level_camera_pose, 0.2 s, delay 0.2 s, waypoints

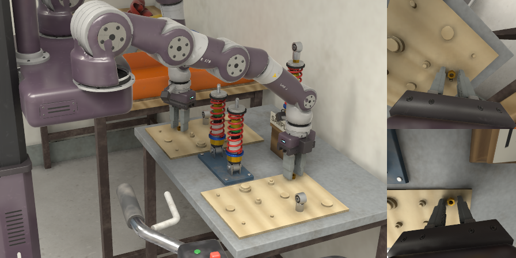R 285 822 1472, -1 100 0, 83 1 56, 30. L -34 822 1770, 0 100 0, -78 0 63, 30. Base. Camera 840, 1 43 90, 100 -1 0
R571706618499600500583501556030 L492706693500600500422500563030 B500500500

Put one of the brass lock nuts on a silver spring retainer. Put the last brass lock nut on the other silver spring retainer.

R571707618500600501582500557030 L492707693500600500422500562030
